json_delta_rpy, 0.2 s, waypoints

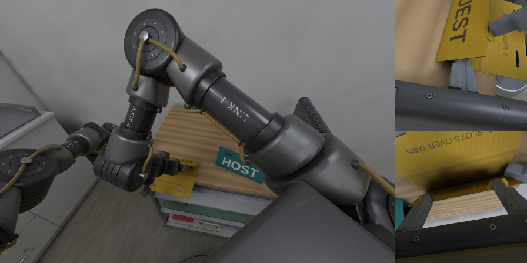R 467 -133 61, 44 -43 -79, 70 71 0, 102. L 564 -87 16, -54 -59 -60, -73 68 -1, 0. Base. Head -32 42. Camera 119 -43 539, 63 -39 -66, -53 -85 0

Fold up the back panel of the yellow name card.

{"right": {"position": {"x": -9.4, "y": 10.4, "z": 24.8}, "rotation": {"roll": 5.9, "pitch": 5.8, "yaw": -0.7}, "grip": 0.56}, "left": {"position": {"x": -1.5, "y": -0.8, "z": -7.1}, "rotation": {"roll": 0.9, "pitch": -0.2, "yaw": 0.1}}, "base": {"forward": 0.1, "left": 0.0, "turn_left": 0.0}, "head": {"pan": 0.1, "tilt": 0.0}}
